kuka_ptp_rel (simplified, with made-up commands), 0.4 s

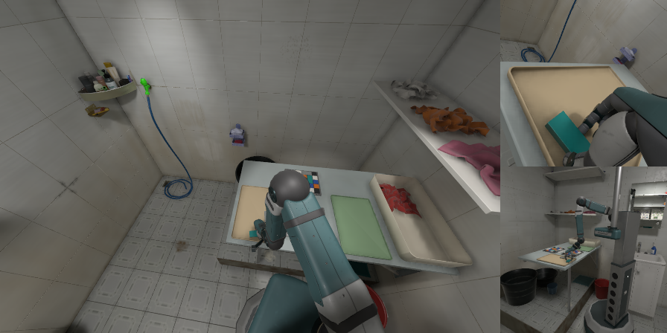R joints -51 63 124 -45 4, 320 346 880, -2 4 -100, 68 74 2, 18, tips 15 23 124, 16 68 125, 6 44 72. Torso joints 840. Base. Camera 8 213 1790, 58 34 -74, 50 -86 0

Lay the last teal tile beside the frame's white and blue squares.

PTP_REL {A1 0.98, A2 1.29, A3 0.73, A4 -3.67, A5 13.44}
GRIP(2.7)
SET_thumb({thumb_x 0.9, thumb_y 1.8, thumb_z -0.3})
SET_index({index_x 0.1, index_y -1.8, index_z 0.4})
SET_middle({middle_x 0.1, middle_y 0.1, middle_z -3.6})
